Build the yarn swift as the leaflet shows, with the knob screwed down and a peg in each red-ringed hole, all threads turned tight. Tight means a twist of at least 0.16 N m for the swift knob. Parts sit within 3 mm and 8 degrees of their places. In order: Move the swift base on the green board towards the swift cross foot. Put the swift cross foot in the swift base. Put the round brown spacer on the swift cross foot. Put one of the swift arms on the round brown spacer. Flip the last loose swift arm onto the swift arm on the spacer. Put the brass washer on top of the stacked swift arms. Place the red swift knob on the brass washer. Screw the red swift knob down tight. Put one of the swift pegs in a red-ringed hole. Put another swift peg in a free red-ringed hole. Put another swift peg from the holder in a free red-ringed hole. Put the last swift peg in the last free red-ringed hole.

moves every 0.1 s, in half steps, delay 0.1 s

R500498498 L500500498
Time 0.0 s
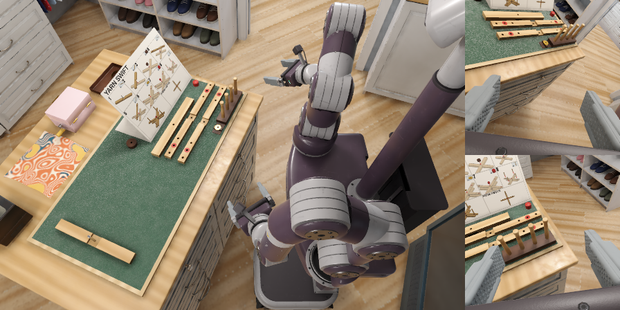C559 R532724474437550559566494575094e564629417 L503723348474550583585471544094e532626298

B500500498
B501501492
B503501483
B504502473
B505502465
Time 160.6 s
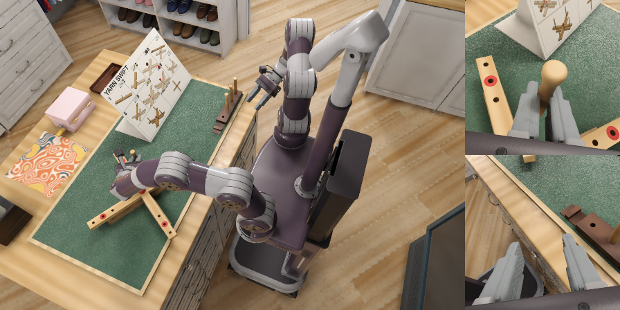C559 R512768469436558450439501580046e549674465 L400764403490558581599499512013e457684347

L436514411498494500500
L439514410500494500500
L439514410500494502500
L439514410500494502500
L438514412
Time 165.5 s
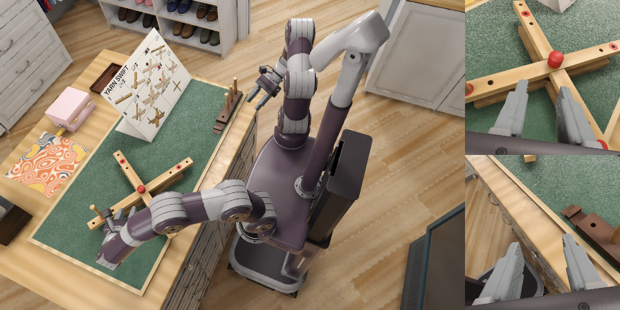C559 R512768469436558450439501580046e549674465 L402766356491558581599500511034e455687321

L578502584500518498500
L575504590500518498500
L571504591502518498500
L569506593502518498500
L565506593502518500500
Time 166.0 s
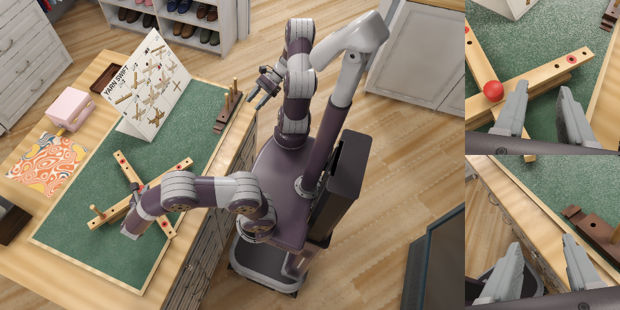C559 R512768469436558450439501580046e549674465 L422767378504557582600499496034e462681332

L565506595502518500500
L563508594502518500500
L561508596502518500500
L559508596502518498500
L557506596502518498500
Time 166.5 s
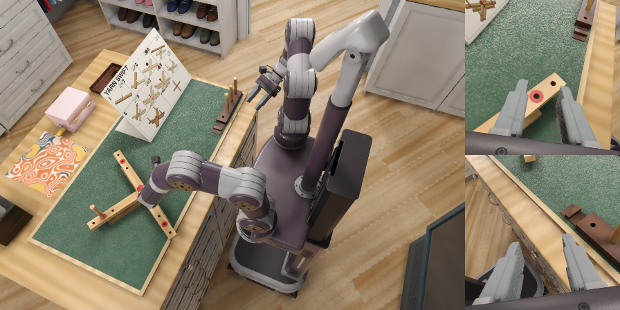C559 R512768469436558450439501580046e549674465 L438770404517557581598500480034e465680346

L557508596502518500500
L557508596502518500500
L556508598502516500500
L554506597502516500500
L554506597502516500500
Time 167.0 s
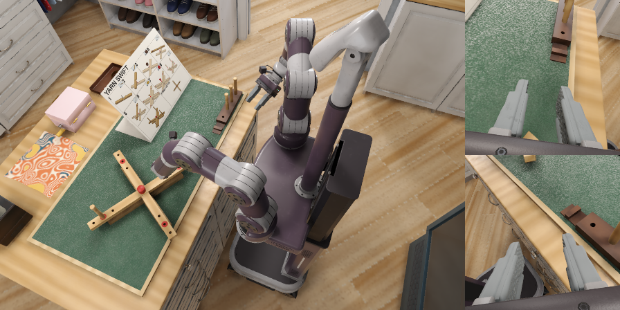C559 R512768469436558450439501580046e549674465 L452772429529556577594499465034e468683361

L554508597504518500500
L555508595504516500500
L557508596502516500500
L555506595502516500500
L555506595502516498500
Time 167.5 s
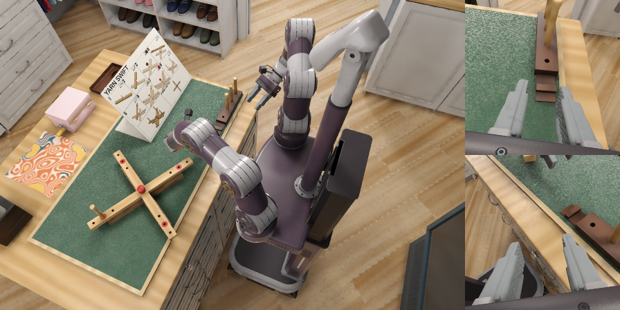C559 R512768470436558450439501580046e549674465 L465775454541556572587500451034e471689377

L555508593502516498500
L553508591504516500500
L547506578504514500500
L535502557502510500500
L520500533
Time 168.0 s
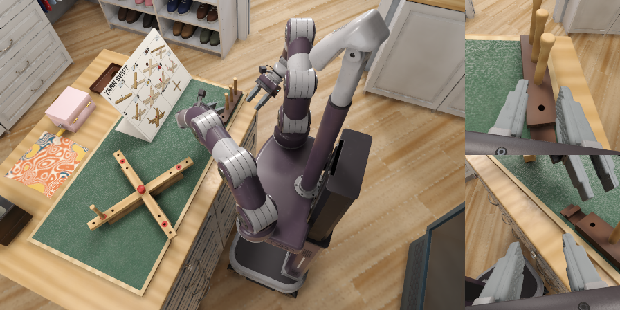C559 R512768470436558450439501580046e549674465 L478778477551555566579500439034e475700393

hold
L504498500502500500500
hold
hold
L509508511
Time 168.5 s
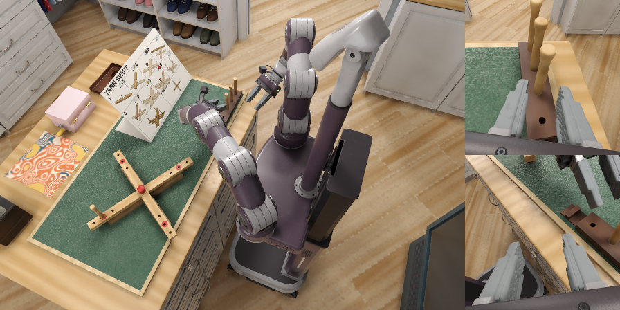C559 R512768469436558450439501580046e549674465 L480778480552554566578500438034e476702395

L517518522
L524526531
L528526534
L527524530
L523520525
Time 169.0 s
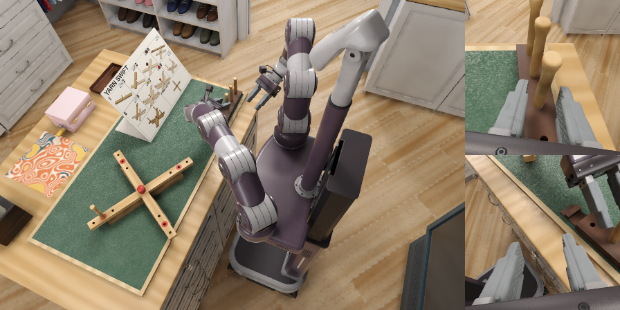C559 R512768470436558450439501580046e549674465 L485783488552555565578500438034e478708400

L512510514
hold
hold
hold
hold
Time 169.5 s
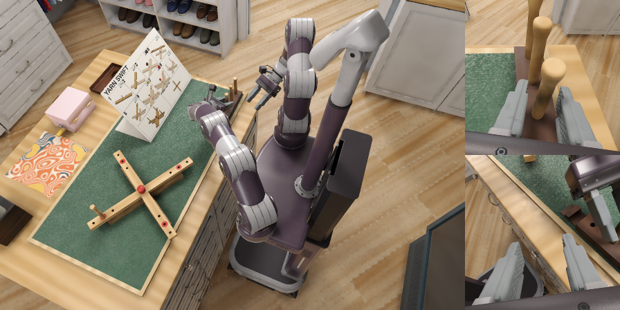C559 R512768469436558450439501580046e549674465 L487786490552554566578500438034e479712402

L502498498500500500466
hold
hold
hold
L500494496
L500484498
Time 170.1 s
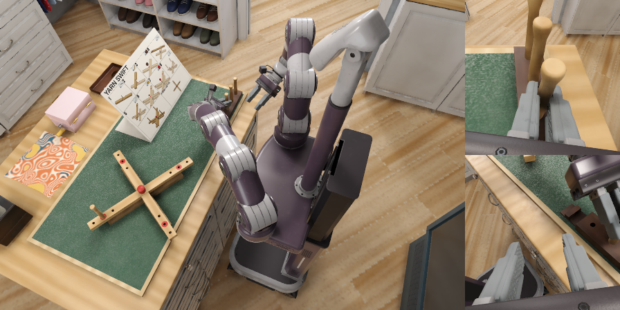C559 R512768470436558450439501580046e549674465 L487786490552554566578500438013e480712402

L500470498
L500458498
L500456496
L502464496
L502478498
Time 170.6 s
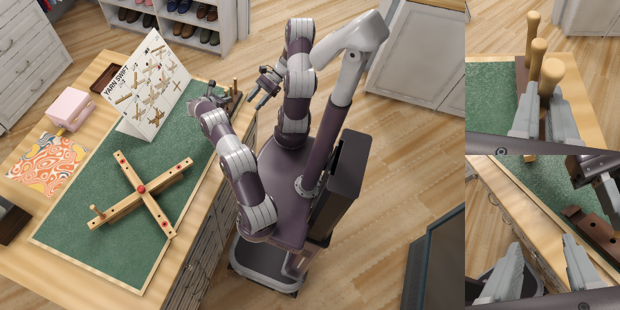C559 R512768470436558450439501579046e549674465 L487778490552554566579500438013e480707401

L502488498
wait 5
L500498496
hold
L500498496
L500498496
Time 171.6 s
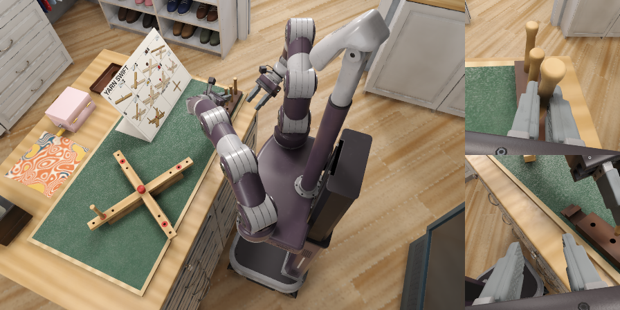C559 R512768470436558450439501580046e549674465 L487776490552554566578500438013e480705400

hold
L499498496
L488496486500496500500
L471494476500494500500
L447488459500490500500
L426486444500486500500
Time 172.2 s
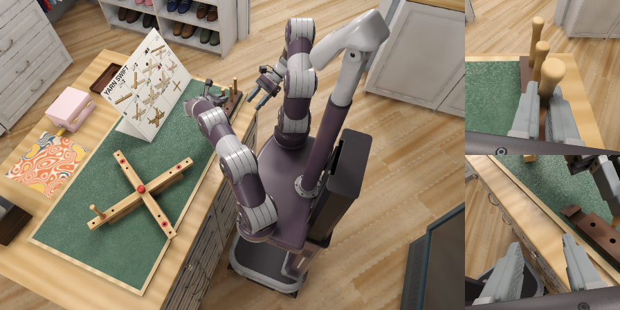C559 R512768470436558450439501579046e549674465 L482775487550554567580500440013e479703399

L413484437500482500500
L409486434500482500500
L407486434500482500500
L407486434500482500500
L407486434500482500500
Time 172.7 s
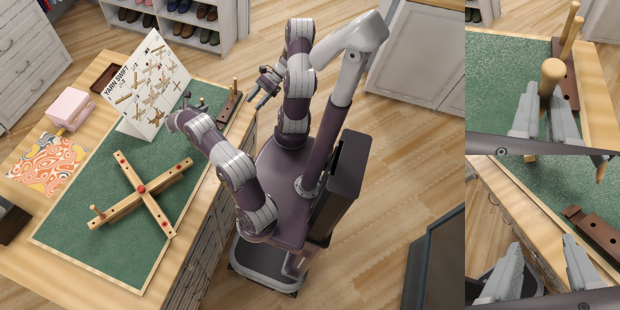C559 R512768469436558450439501579046e549674465 L459772471539554575589500454013e471697387

L407488434498482500500
L410492432498482500500
L408492432500482500500
L407494434500482500500
L405496434500482500500
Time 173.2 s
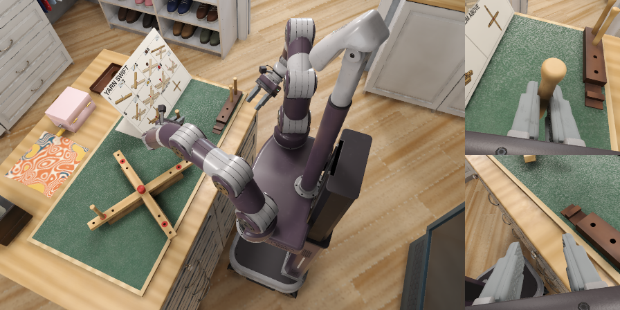C559 R512768470436558450439501580046e549674465 L435770454526554580595500469013e462694376

L406496432500482500500
L406498432500482500500
L408500432500480502500
L407502434500480502500
L408502432500482500500
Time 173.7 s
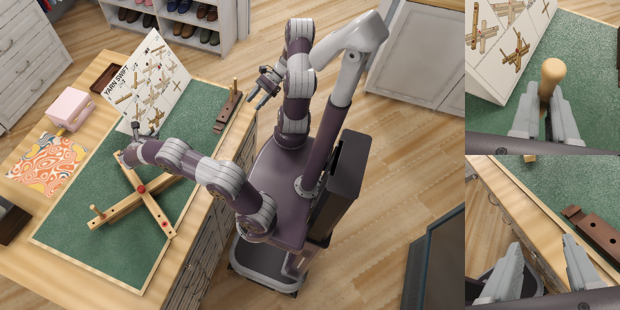C559 R512768469436558450439501580046e549674465 L411770437513554583599500485013e453696366

L408502432500482500500
L407502434500480500500
L415504439500482500500
L435502452500486502500
L456500466500490502500
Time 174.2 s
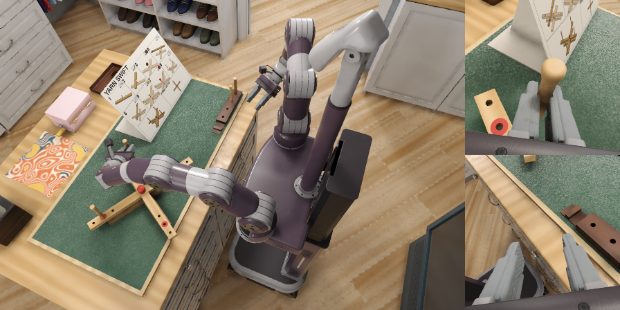C559 R512768469436558450439501580046e549674465 L387771421501554584600499500013e444703356

L478498483
hold
hold
hold
hold
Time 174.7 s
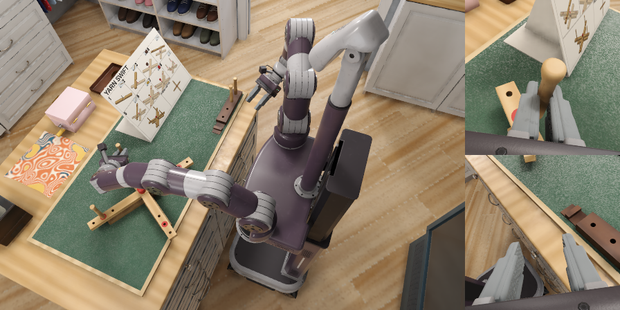C559 R512768469436558450439501580046e549674465 L383771418498554584600499503013e442705354

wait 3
L488498499
L474500499
L472502499500498502500
L478504499500498502500
L490508499
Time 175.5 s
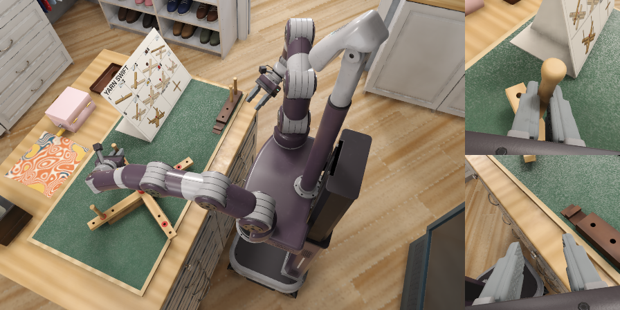C559 R512768469436558450439501580046e549674465 L378772418497554584600500504013e440709354

L498510498
L502512498
L502512498
L502512498
L500512498
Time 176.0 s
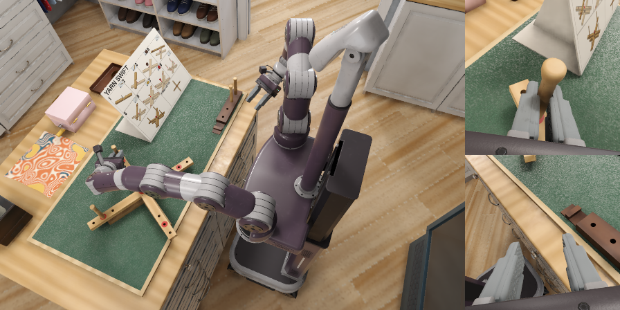C559 R512768469436558450439501580046e549674465 L377775418497554584600500504013e439712354

L500510498
L499508496
L499504496
hold
hold
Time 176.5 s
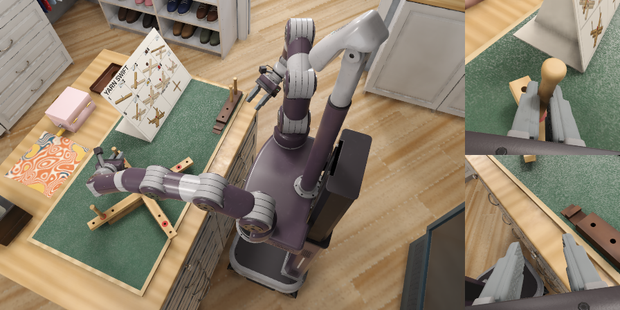C559 R512768469436558450439501580046e549674465 L377777418497554584600500504013e438714354

L502498498500500500521
hold
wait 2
L502498496
L502488484
L502476466
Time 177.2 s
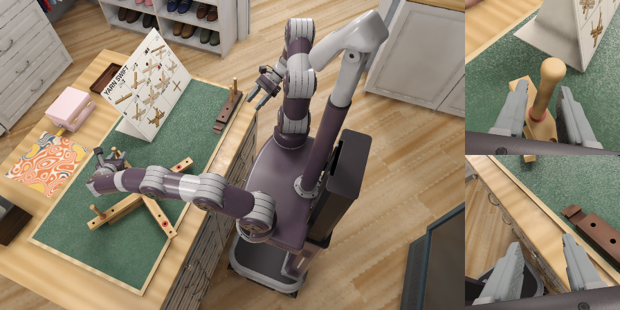C559 R512768469436558450439501580046e549674465 L377777418497555584600500504034e438714354

L505460440
L513452427500502500500
L540456440500508500500
L566468470498512500500
L585484515498514500500e531444510
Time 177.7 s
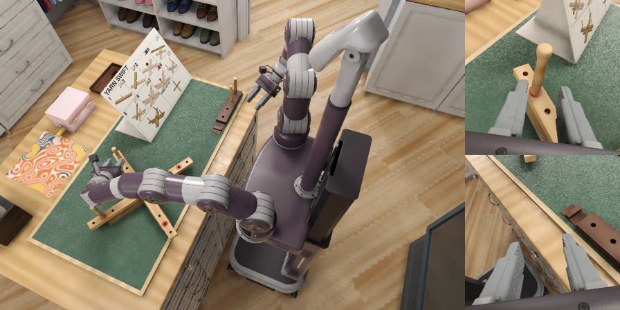C559 R512768469436558450439501579046e549674465 L380769405498554584600500502034e441704347

Re500500500 L592496552498514500500e533452530
L594504570498514500500
L592508572498512500500
L590504572498510500500
L590506572500510498500
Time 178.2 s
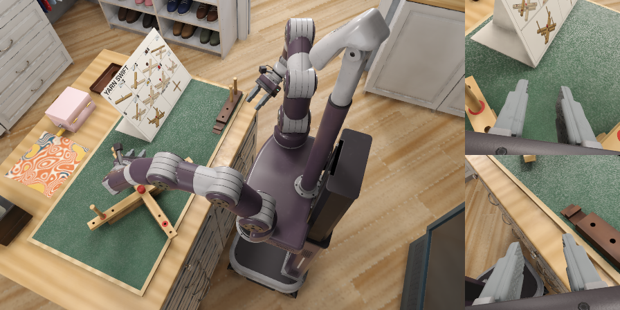C559 R512768470436558450439501579046e549674465 L403768416506556583600501492034e450692353

L588506571500512498500
L588508573500512500500
L586508573498510500500
L588508573500510500500
L588508573500510500500
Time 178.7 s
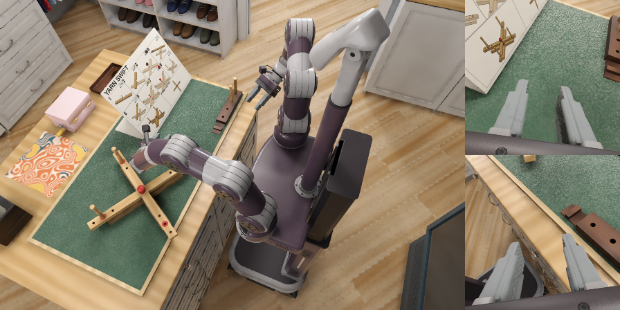C559 R512768470436558450439501579046e549674465 L425770436514557581599500483034e459688365

L586506573500508500500
L584506573500508500500
L586508573500510500500
L586508573500510500500
L586508573500510500500
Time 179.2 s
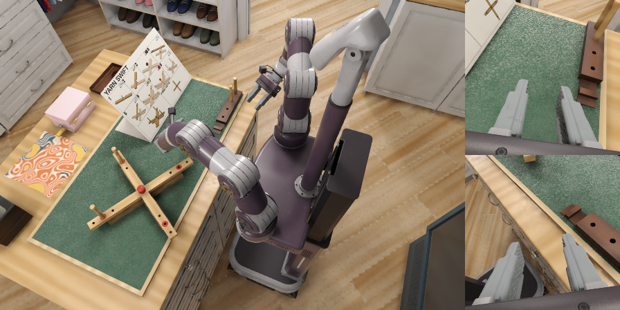C559 R512768470436558450439501580046e549674465 L447773455520557579597501475034e469689376

L584506573500508500500
L584506571500508500500
L586506573500508500500
L586506573500510500500
L582506571500508500500
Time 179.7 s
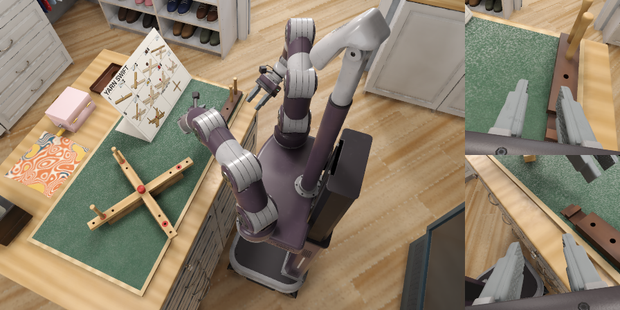C559 R512768470436558450439501580046e549674465 L469775475526559577594500467034e479692388

L576506566500508500500
L560504550500506500500
L542502535502504500500
L520500517502502500500
L508498503
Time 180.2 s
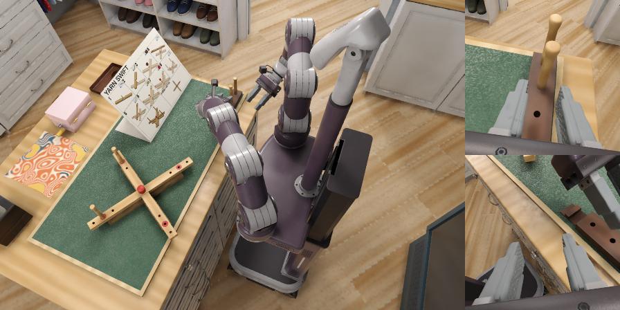C559 R512768470436558450439501580046e549674465 L486777490531559574592500461034e486698398

hold
hold
hold
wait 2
L498498498
hold
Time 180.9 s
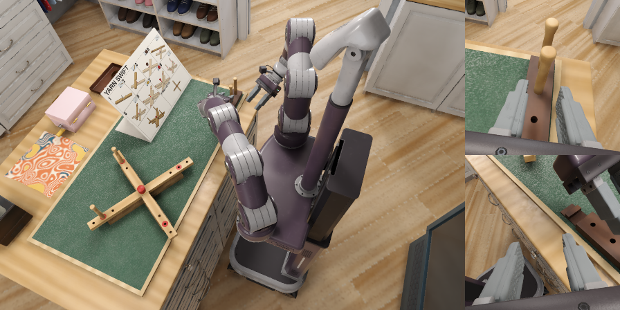C559 R512768470436558450439501580046e549674465 L487777491532559574592500461034e487698398

hold
hold
L507508509
L511520522
L516528532
L519528539
